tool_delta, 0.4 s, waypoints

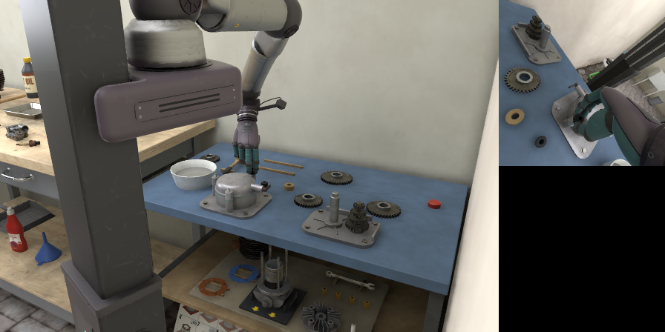R 3 484 1158, 1 100 0, -4 0 -100, 13, tips 14 32 124, 24 59 125, 6 61 125, -10 43 56, -22 42 51. Base. Camera 572, -1 38 92, 100 1 0

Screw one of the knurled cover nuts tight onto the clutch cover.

R501499500500499539488t505526490i497489496m500490496r500500500l500500500 B500500500
